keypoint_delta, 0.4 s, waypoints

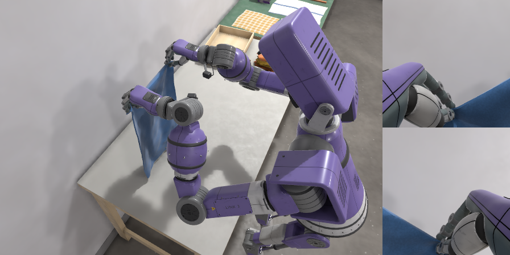R -84 626 817, -59 76 28, -68 -65 33, 0, tips 16 37 125, 22 53 126, 5 50 126, -12 47 122. L -191 626 597, -59 76 28, 68 65 -33, 0, tips 17 -45 122, 23 -59 127, 3 -53 124, -12 -48 122. Base. Camera 1091, 0 78 63, 100 0 0

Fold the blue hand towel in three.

R488460517484485509486482508t506547471i496470484m500486491r500501500 L488460517485487507487484506t505465477i496531485m502512494r500500500 B500500500
